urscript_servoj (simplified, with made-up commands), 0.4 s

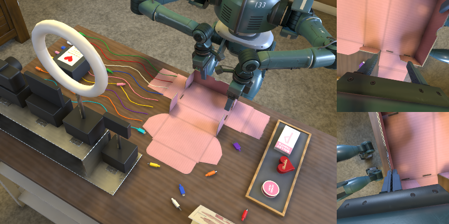R joints 94 32 -91 115 -86 78 -4, 381 -40 59, 2 20 -98, 100 -5 1, 3. L joints 106 30 -100 91 -75 86 -34, 488 112 101, 0 -5 -100, -100 5 0, 80. Torso joints 246. Base. Camera 1312 189 1007, -57 -23 -79, -44 89 6
right: servoj([1.6482, 0.5615, -1.5833, 2.0132, -1.4928, 1.3639, -0.0662])
right: rq_move(249)
left: servoj([1.8500, 0.5322, -1.7452, 1.5888, -1.3091, 1.4956, -0.5858])
left: rq_move(70)
set_torso([0.246])
set_base([0.000, 0.000, 0.0000])

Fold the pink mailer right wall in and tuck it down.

right: servoj([1.6466, 0.5605, -1.5832, 2.0104, -1.4888, 1.3641, -0.0713])
right: rq_move(255)
left: servoj([1.7984, 0.3681, -1.7321, 1.1947, -1.3192, 1.5334, -0.8077])
set_base([0.000, 0.000, 0.0001])
